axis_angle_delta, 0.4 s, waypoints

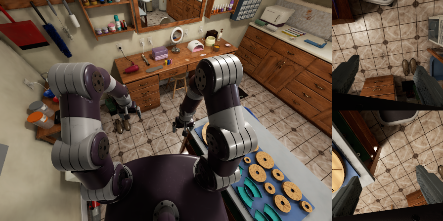R 323 -136 262, 0 0 -100, 0 100 0, 94. L 419 174 305, 0 0 -100, 0 100 0, 94. Base. Head -5 55. Camera 14 -6 936, 56 -5 -82, -9 -100 0

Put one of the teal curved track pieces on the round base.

right position: 0.0 0.0 -2.6; rotation: 0.26 -0.96 0.06 0.1
left position: 0.0 0.0 -2.6; rotation: 0.27 -0.96 0.03 0.1
base: 0.0 0.0 0.0
